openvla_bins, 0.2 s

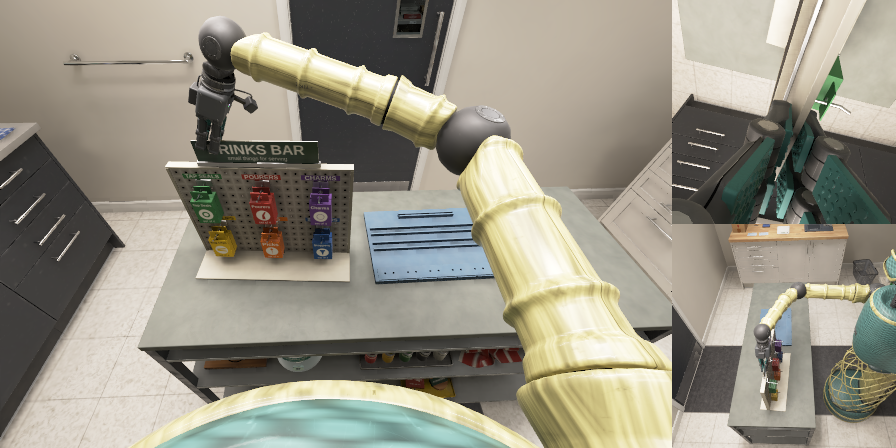R -301 -190 715, -41 62 67, -3 73 -68, 3. Base. Camera 795, 0 -69 -73

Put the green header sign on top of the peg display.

128 128 128 128 127 128 48 128 128 128
